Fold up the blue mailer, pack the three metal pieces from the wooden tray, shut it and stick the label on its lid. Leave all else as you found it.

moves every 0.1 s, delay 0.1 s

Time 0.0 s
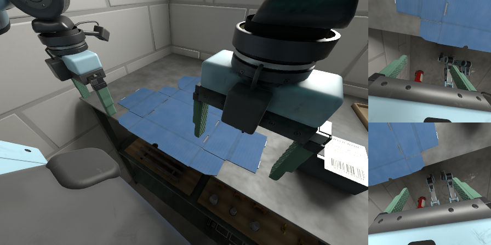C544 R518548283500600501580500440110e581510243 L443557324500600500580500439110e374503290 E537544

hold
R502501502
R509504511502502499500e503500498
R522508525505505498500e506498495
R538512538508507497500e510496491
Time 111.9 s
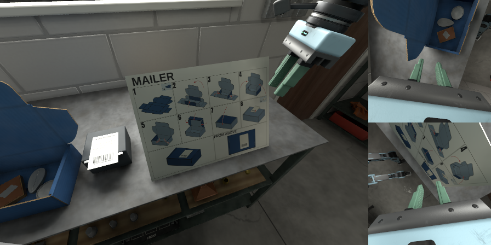C544 R555548327479598502511500599032e612527273 L352555285513594530526526407031e357532197 E506544

L521500518500502499500 B492513512
L522500517500503500500 B492514512
L522500518500503500500 B492515513
L522500518500502500500 B492515513
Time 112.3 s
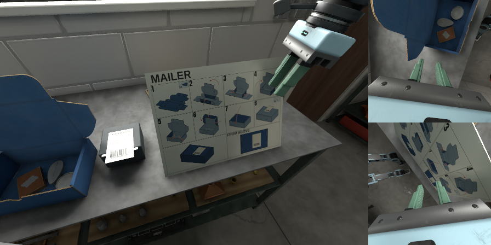C544 R555548327479598502511500599032e611527274 L363555293514594530522526406031e353533206 E506544

L523500518500502500500e496505522 B491514513
L525500518500503500500e496507523 B491514512
L525500517501503500500e497506524 B491515512
L524500518501503500500 B492515513
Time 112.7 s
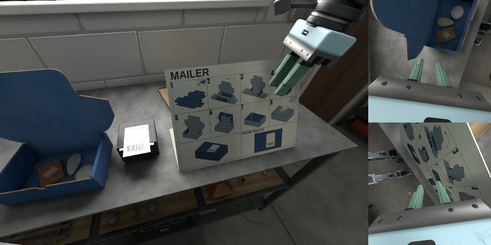C544 R555548327479598502511500599032e611527274 L373554301515594529519527405031e352535216 E506544

L524501518 B492515513
L525501518499502500500 B491515513
L526500517500503500500 B491515513
L526500516500503499500 B491515514
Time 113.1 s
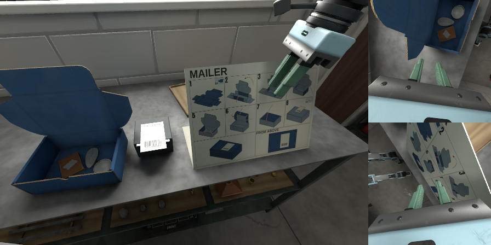C544 R555548327479598502511500599032e611527274 L384555309516594529515526405031e351538228 E506544

L526500516500503499500 B491516514
L526500517500503500500 B491516513
L526500517 B491516513
L526500516500502500500 B491515513
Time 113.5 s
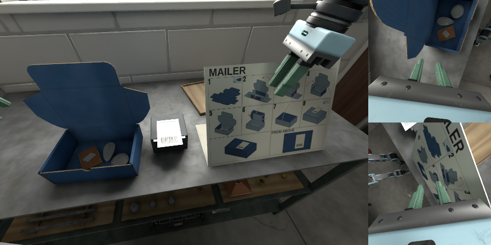C544 R555548327479598502511500599032e612527274 L395555316517594528512526404031e354542242 E506544

L527500515500503500500 B491515513
L527500516500503500500 B492515513
L526501515500503500500 B492515513
L526501515500502500500 B491515513
